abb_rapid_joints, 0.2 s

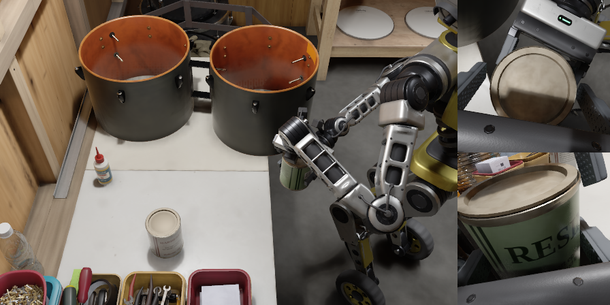R joints 35 -19 -91 65 -98 7 -48, 226 384 59, -4 98 -17, 100 4 0, 90. L joints -44 45 54 130 -89 99 -67, 228 371 116, 15 -42 -90, -96 -27 -4, 110. Torso joints 361. Camera -286 1159 1164, 47 -47 -75, -70 -71 0
T_ROB_R: MoveAbsJ [35.1,-19.2,-91.0,64.7,-97.6,6.5,-47.6], vmax, fine, tool0;
T_ROB_R: g_MoveTo 90.4;
T_ROB_L: MoveAbsJ [-43.8,45.4,54.3,130.0,-89.0,98.5,-67.3], vmax, fine, tool0;
T_ROB_L: g_MoveTo 109.5;
Set_torso [360.7];

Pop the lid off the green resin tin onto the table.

T_ROB_R: MoveAbsJ [35.1,-19.2,-90.9,64.8,-97.8,6.5,-47.5], vmax, fine, tool0;
T_ROB_R: g_MoveTo 80.1;
T_ROB_L: MoveAbsJ [-44.3,50.7,53.2,133.2,-92.5,100.4,-64.1], vmax, fine, tool0;
